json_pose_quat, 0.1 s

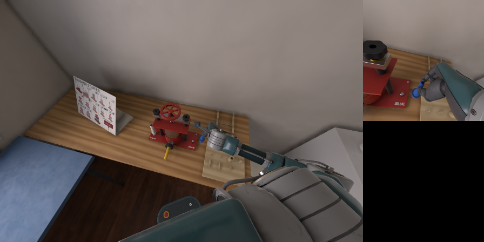R 416 -271 180, 25 22 -94, 65 -76 0, 1, tips 17 35 124, 17 58 125, 7 45 63, -10 42 56, -22 42 50. Base. Camera 118 -29 838, 53 -18 -83, -33 -94 0
{"arm": {"position": [0.416, -0.271, 0.180], "rotation": [0.059, -0.925, -0.341, -0.158], "gripper": 0.001, "thumb": [0.017, 0.035, 0.124], "index": [0.017, 0.058, 0.125], "middle": [0.007, 0.045, 0.063], "ring": [-0.010, 0.042, 0.056], "little": [-0.022, 0.042, 0.050]}, "base": [0.000, 0.000, 0.000]}

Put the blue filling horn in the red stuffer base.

{"arm": {"position": [0.444, -0.239, 0.160], "rotation": [0.079, -0.884, -0.435, -0.154], "gripper": 0.000, "thumb": [0.019, 0.057, 0.115], "index": [0.020, 0.037, 0.116], "ring": [-0.011, 0.042, 0.056], "little": [-0.021, 0.041, 0.051]}}
